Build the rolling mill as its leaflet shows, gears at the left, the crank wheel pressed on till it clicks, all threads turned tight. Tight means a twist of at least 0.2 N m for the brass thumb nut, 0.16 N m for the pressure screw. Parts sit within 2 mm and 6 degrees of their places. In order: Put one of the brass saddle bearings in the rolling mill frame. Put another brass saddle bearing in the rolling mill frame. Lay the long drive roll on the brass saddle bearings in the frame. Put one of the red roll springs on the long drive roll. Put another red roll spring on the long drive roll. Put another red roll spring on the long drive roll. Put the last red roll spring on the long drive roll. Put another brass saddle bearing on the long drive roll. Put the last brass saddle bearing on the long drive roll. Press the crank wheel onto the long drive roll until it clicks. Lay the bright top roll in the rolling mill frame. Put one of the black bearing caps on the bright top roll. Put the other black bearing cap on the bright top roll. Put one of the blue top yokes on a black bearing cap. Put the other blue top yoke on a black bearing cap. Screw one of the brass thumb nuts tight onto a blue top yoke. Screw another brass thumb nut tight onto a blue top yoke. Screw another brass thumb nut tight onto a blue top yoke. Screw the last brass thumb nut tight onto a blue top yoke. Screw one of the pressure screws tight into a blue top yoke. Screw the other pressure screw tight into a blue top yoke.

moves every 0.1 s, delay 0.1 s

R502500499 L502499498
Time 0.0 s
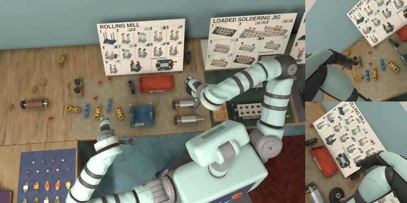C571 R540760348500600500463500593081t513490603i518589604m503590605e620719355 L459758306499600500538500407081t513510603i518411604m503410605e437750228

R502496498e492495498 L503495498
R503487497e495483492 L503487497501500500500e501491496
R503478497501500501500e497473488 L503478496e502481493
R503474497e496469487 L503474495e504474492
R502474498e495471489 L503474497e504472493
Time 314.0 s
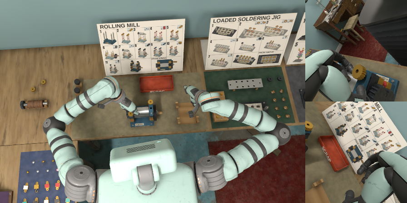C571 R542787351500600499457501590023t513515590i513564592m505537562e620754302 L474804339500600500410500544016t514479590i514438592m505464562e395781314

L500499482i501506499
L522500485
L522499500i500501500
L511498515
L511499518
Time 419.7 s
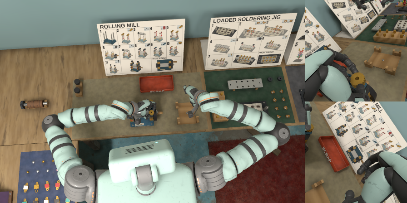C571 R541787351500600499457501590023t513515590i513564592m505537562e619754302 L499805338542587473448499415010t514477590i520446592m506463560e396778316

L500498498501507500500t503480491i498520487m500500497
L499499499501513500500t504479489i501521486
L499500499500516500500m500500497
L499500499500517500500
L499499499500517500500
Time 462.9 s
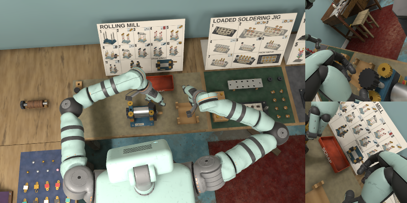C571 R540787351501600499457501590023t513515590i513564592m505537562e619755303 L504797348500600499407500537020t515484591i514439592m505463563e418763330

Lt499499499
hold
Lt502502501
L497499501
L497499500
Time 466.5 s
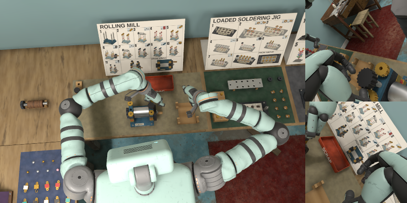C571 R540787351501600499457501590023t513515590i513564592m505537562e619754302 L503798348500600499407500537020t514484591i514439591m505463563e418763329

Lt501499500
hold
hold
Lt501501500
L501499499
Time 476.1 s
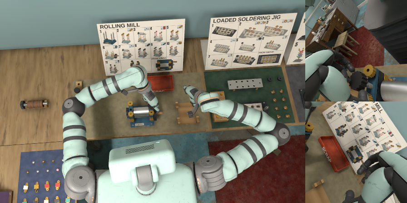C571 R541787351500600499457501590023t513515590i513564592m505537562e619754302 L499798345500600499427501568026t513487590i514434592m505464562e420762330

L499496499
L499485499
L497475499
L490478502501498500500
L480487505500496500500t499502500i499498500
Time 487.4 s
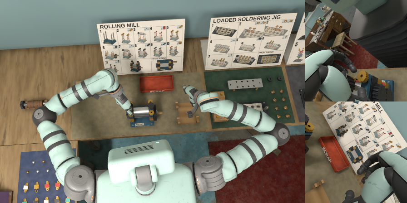C571 R541787351501600499457501590023t513515590i513564592m505537562e619754302 L471795339500600500425500566021t514483591i516438593m505462552e393759319

L516499512m500502506
L518499516i499501499m500501506
L520499514
L506500518
L487499520t494494497
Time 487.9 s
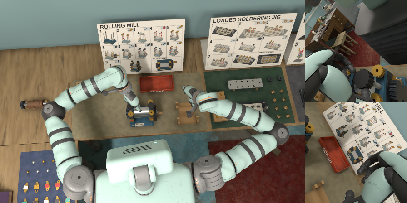C571 R540787351501600499457501590023t513515590i513564592m505537562e619754302 L479796345500600499425501566022t516485592i514438592m505464560e402759325

L480498503t498498499m500500501
L482499484t500499500i499500500
L479499481t501501501m500500502
L476499485i501505499m500500501
L495500482i501508498
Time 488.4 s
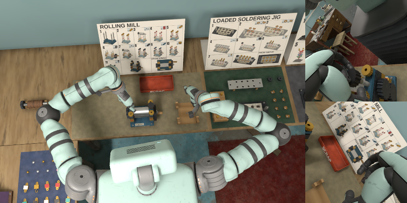C571 R541787350500600499457501590023t513515590i513564592m505537562e619754302 L470796343500600500425500566022t513482591i513432593m505464562e396759321

L518500478i501506499
L522499494i500501500
L517499512
L518499515
L520499514t495497499i500499500
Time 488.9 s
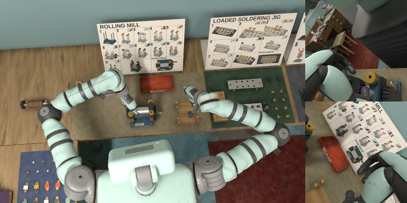C571 R541787351501600499457501590023t513515590i513564592m505537562e619754302 L476796341500600500425500566022t520486592i514439591m505464562e398760322

L505500518t494494498
L486499519t495494497
L480498503t499498499
L483499485
L480499482t501501501
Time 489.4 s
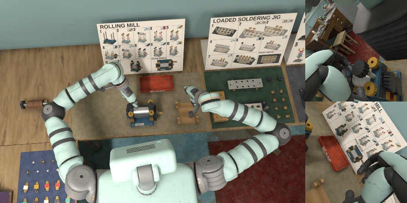C571 R542787351500600499457501590023t513515590i513564592m505537562e619754302 L474796347500600500425500566019t513481590i513436592m505464562e400759324

L474499486i501505499
L480500493i501509498
L492500499i501507498
Li500501500
hold
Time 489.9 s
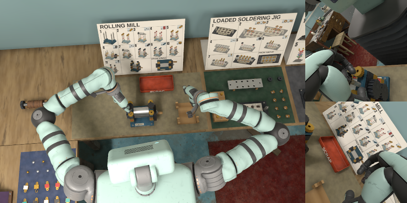C571 R540787351501600499457501590023t513515590i513564592m505537562e619754302 L466796343500600500425500566018t514482591i514441591m505464562e392759319

hold
hold
L513499486
L525499477
L522499493
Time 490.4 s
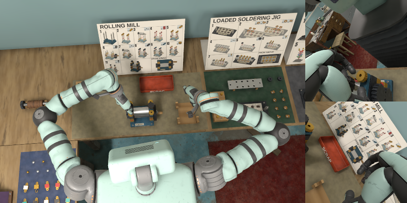C571 R541787351501600499457501590023t513515590i513564592m505537562e619754302 L471796339500600500425500567018t513482591i514439591m505464562e393760319

L515499513
L517499516
L521500514
L506500518t494496498
L486499519t494494497
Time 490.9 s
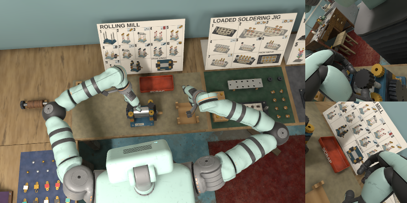C571 R540787351501600499457501590023t513515590i513564592m505537562e619754302 L479797345500600499425500566021t515485592i514439591m505464562e403760325

L480498503t498498499
L483498484t500499500
L479499481t501501501
L476500485
L495500482i501508498
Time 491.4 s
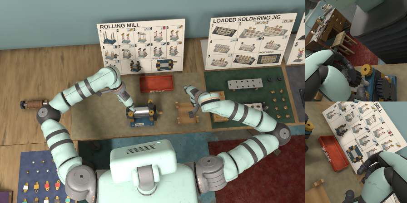C571 R541787350500600499457501590023t513515590i513564592m505537562e619754302 L470796343500600500425500566021t513482590i513433593m505464562e396760321

L518500479
L522499494i500501500
L516499512
L518499515
L520499513t495497499i500499500
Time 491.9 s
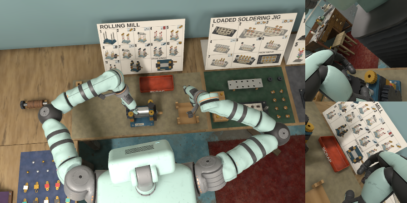C571 R541787351501600499457501590023t513515590i513564592m505537562e619754302 L476797341500600500425500566022t519486592i514440591m505464562e398760322

L505499517t494495498
L486499519t496494497
L480499503t499498499
L482499485t501500500
L479499482
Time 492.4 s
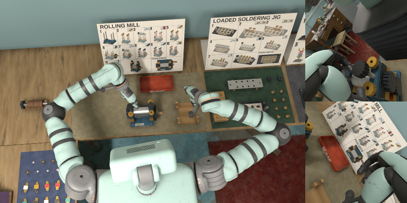C571 R542787351500600499457501590023t513515590i513564592m505537562e619754302 L474797347500600500425500566019t513481590i513435592m505464562e400760324

L476500485i501506499
L495500481i501509498
L518499478i501507498
L521499494i500501500
L516499512i500499501
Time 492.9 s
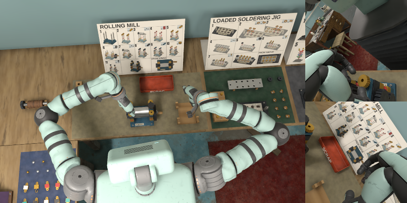C571 R540787351501600499457501590023t513515590i513564592m505537562e619754302 L473797338500600500425500566018t514482590i514441591m505464562e395761320

L518499516
L523500512
L520500504i500499500
L512499498t494494498
Lt497496498
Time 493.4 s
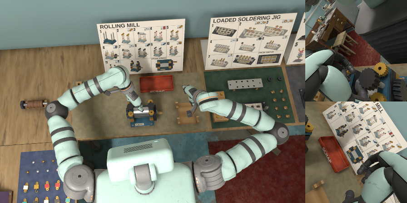C571 R541787351501600499457501590023t513515590i513564592m505537562e619754302 L481797344500600499425500567020t514484591i514439592m505464562e404761325

Lt499499500
Lt501500500
hold
Lt501501500
L498499500
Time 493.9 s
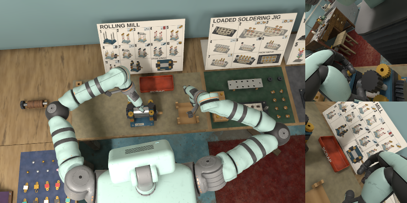C571 R541787351501600499457501590023t513515590i513564592m505537562e619754302 L482797344500600500425500566018t513482590i514439592m505464562e404761325

L498499500
hold
hold
hold
L485499512
L473500520
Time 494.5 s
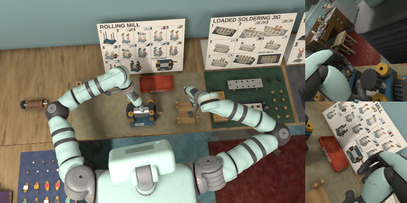C571 R541787351500600499457501590023t513515590i513564592m505537562e619754302 L481797344500600500425500566019t514482590i514439592m505464562e404761325

L476500504
L484499485
L481499480
L475499482i501508498
L492500480i502512498
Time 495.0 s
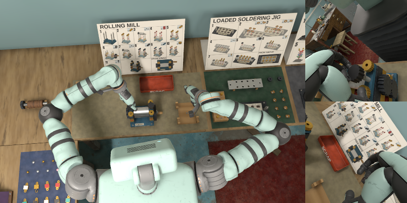C571 R542787351500600499457501590023t513515590i513564592m505537562e619754302 L472797345500600500425500566023t514482590i512430593m505464562e396761321

L516500479i501509498
L522499495i500501500
L518499513
L519499515i500498501
L520499512
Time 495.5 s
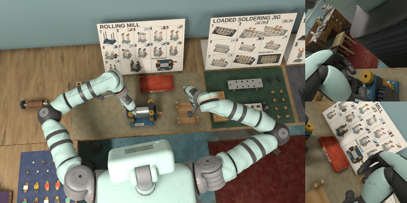C571 R541787351501600499457501590023t513515590i513564592m505537562e619754302 L475798341500600500425500566020t516484591i514440591m505464562e398762322

L503499516t497496499i500499500
L483499519t498497499
L478498503
L483499485
L480500481t500501500
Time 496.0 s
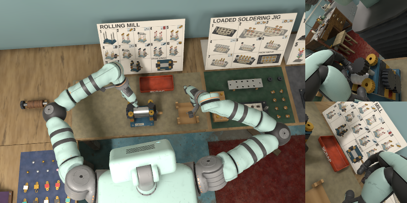C571 R541787351500600499457501590023t513515590i513564592m505537562e619754302 L474798349500600500425500566020t513482591i513436592m505464562e400761323

L475500483i501507499
L492500480i502511498
L516500479i501509498
L522499495i500502500
L518498513t500499500i499499500
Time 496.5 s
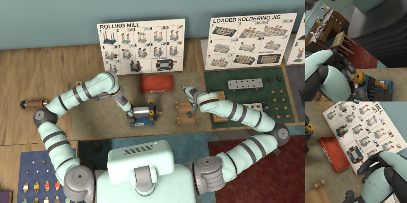C571 R540787350501600499456501590023t513515590i513564592m505537562e619754302 L471798338500600500425500566019t513483590i514440591m505464562e394762320

L519499515
L522499510i500498500
L516499503
L508498498t498496498
Lt500499499
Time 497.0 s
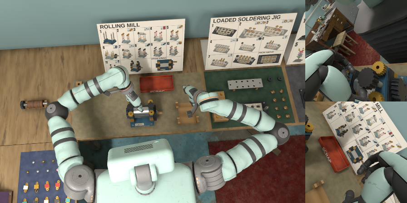C571 R541787351501600499457501590023t513515590i513564592m505537562e619754302 L481798344500600499425500567019t514483591i514439591m505464562e404762325

hold
hold
hold
L500499499
hold
